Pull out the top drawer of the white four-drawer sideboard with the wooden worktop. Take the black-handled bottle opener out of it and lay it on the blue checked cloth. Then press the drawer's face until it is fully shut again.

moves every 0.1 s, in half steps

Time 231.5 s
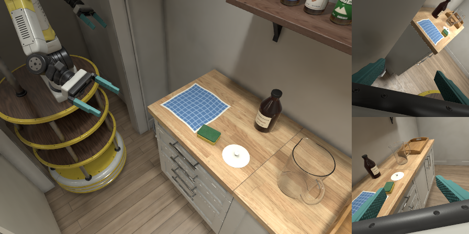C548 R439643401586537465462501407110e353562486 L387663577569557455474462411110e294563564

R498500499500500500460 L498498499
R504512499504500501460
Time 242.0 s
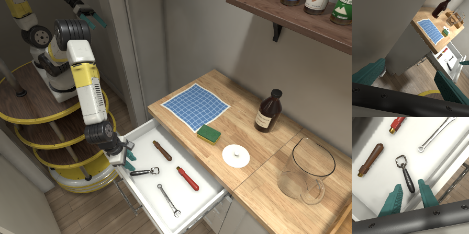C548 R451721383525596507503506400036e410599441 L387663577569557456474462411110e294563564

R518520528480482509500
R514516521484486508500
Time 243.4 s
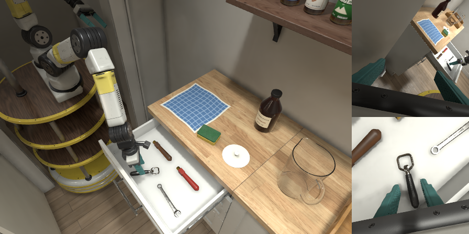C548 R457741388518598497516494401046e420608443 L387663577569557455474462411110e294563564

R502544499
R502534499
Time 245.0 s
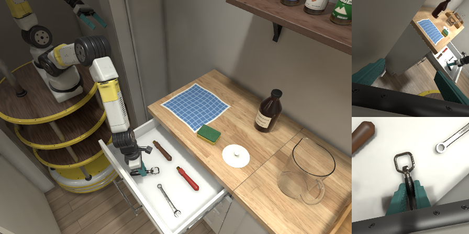C548 R458751388518598496515493401018e423615440 L387663577569557455474462411110e294563564

R498484501
R498462501
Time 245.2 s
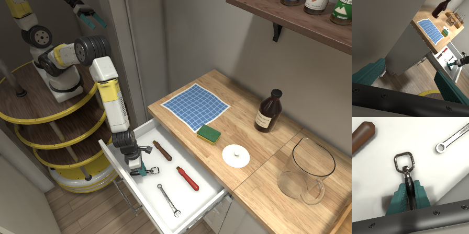C548 R458749388518598496515493401018e422614440 L387663577569557455474462411110e294563564

R502436508
R513414517
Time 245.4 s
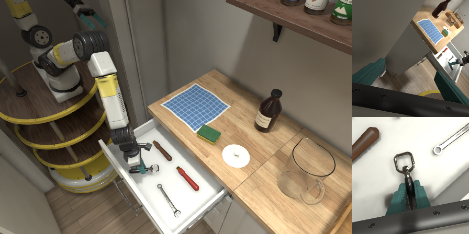C548 R458743389518598496515493401018e421609443 L387663577569557456474462411110e294563564

R522404529
R532408543
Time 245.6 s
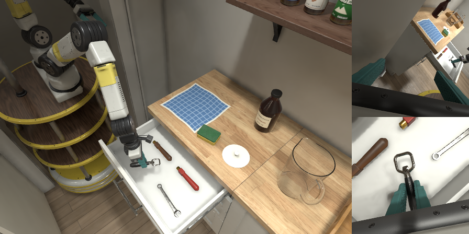C548 R461732392518598496515493401018e420603449 L387663577569557456474462411110e294563564

R541414553
R546420556
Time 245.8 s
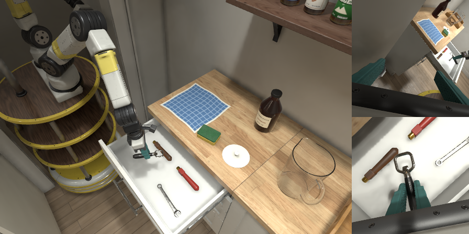C548 R466723398518598496515493401018e419597457 L387663577569557456474462411110e294563564

R549426562
R553432567
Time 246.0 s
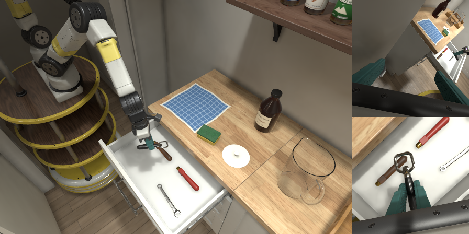C548 R471714405518598496515493401018e419593464 L387663577569557456474462411110e294563564

R556442570
R559456575
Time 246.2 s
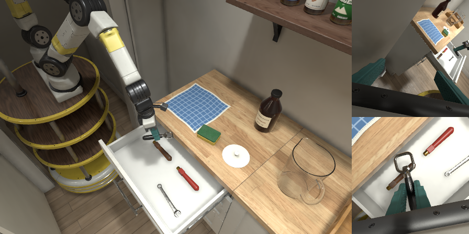C548 R476709410518598496515493401018e418591470 L387663577569557456474462411110e294563564

R563472581
R565486582
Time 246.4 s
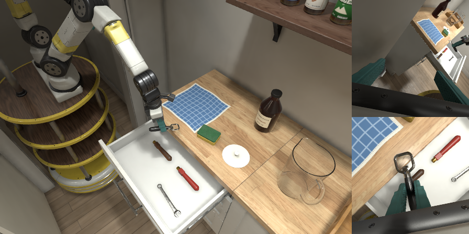C548 R485705422518598496515493401018e420590476 L387663577569557456474462411110e294563564

R565496584
R565498584
